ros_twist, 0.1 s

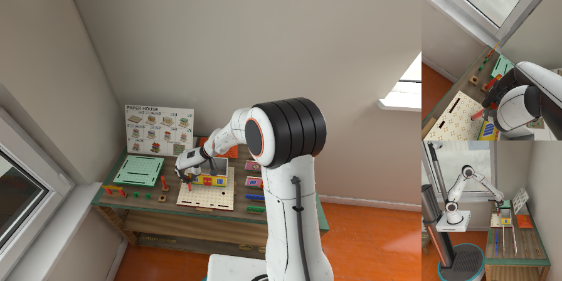R 500 324 875, 1 4 -100, -1 100 4, 2, tips 22 53 176, 34 73 178, 9 81 178, -14 61 79, -31 59 72. Base. Camera 23 166 1615, 71 8 -70, 11 -99 0

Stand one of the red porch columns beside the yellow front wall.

twist: {linear: {x: -0.001, y: -0.002, z: -0.015}, angular: {x: 0.00, y: 0.00, z: 0.00}}
gripper: {position: 0.000}
thumb: {thumb_x: 0.000, thumb_y: 0.000, thumb_z: 0.000}
index: {index_x: 0.000, index_y: 0.000, index_z: 0.000}
middle: {middle_x: 0.000, middle_y: 0.000, middle_z: 0.000}
ring: {ring_x: 0.000, ring_y: 0.000, ring_z: 0.000}
little: {little_x: 0.000, little_y: 0.000, little_z: 0.000}
cmd_vel: {linear: {x: 0.000, y: 0.000}, angular: {z: 0.00}}
